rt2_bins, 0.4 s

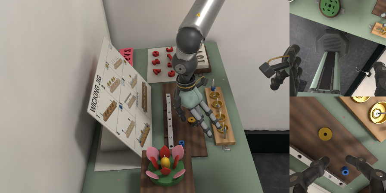R 475 -357 66, -2 3 -100, -55 83 3, 27, tips 0 -23 145, 23 103 129, 0 21 146, -23 103 129. L 330 -67 335, 0 0 -100, 0 -100 0, 126, tips 0 76 145, 23 -74 147, 0 -74 147, -23 -74 147. Base. Camera 698 357 800, -9 -77 -63, -97 22 -12

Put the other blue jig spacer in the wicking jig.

0 157 161 122 127 128 78 200 128 128 128 128 128 128 128 128 128 128 128 128 128 128 128 128 128 128 0 128 128 128 128 128 128 128 128 128 128 128 128 128 128 128
